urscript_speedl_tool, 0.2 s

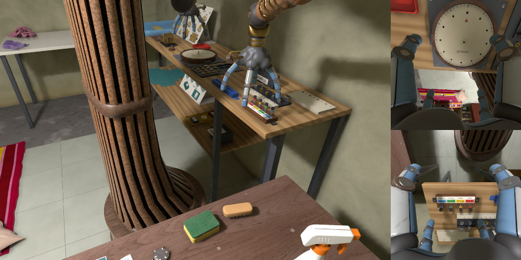R 221 426 936, 0 100 0, 34 0 94, 195, tips 0 -110 179, 109 0 179, 0 110 179, -110 0 179. L -37 375 1723, 0 100 0, 96 0 -27, 195, tips 0 110 179, 110 0 179, 0 -110 179, -110 0 179. Base. Camera 1447, 0 55 84, 100 0 0

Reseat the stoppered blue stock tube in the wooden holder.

speedl(in_tool([0.027, -0.029, -0.104, 0.00, 0.00, 0.00]), a=5) # right
rq_move(0) # right
set_thumb([0.000, 0.000, 0.000]) # right
set_index([0.000, 0.000, 0.000]) # right
set_middle([0.000, 0.000, 0.000]) # right
set_ring([0.000, 0.000, 0.000]) # right
speedl(in_tool([0.000, 0.000, 0.000, 0.00, 0.00, 0.00]), a=5) # left
rq_move(0) # left
set_thumb([0.000, 0.000, 0.000]) # left
set_index([0.000, 0.000, 0.000]) # left
set_middle([0.000, 0.000, 0.000]) # left
set_ring([0.000, 0.000, 0.000]) # left
set_base([0.000, 0.000, 0.00])
